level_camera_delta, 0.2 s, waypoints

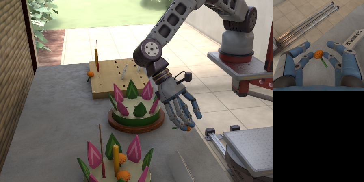R 159 485 802, 52 77 -37, -51 -7 -86, 45, tips 18 -30 146, 18 31 146, -18 20 149, -18 -22 149. Base. Camera 1379, -1 43 90, 100 2 0

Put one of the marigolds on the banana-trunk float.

R501524497503507493499i500499500m500494499r500505499 B500500500
